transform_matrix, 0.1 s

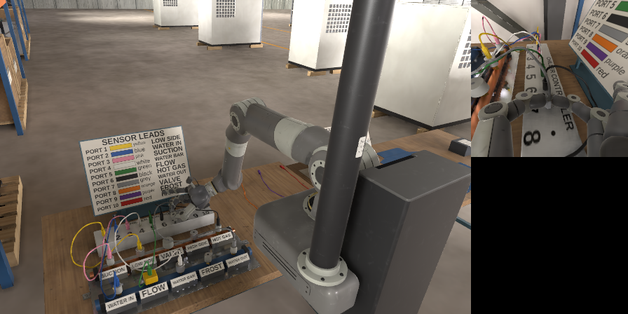R 704 179 77, 21 87 -45, 97 -24 -2, 7, tips 0 -17 156, 30 118 163, 0 13 158, -30 118 163. Base. Camera -367 541 898, 76 -47 -45, -51 -86 3
matrix: 0.128 0.970 0.208 0.704 0.437 -0.244 0.866 0.179 0.890 -0.020 -0.455 0.077; gripper: 0.007; thumb: 0.000 -0.017 0.156; index: 0.030 0.118 0.163; middle: 0.000 0.013 0.158; ring: -0.030 0.118 0.163
base: 0.000 0.000 0.000

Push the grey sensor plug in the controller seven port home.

matrix: 0.129 0.970 0.209 0.703 0.436 -0.244 0.866 0.178 0.891 -0.020 -0.454 0.075; gripper: 0.000; thumb: 0.000 -0.002 0.148; index: 0.030 0.110 0.169; middle: 0.000 -0.011 0.145; ring: -0.030 0.110 0.168
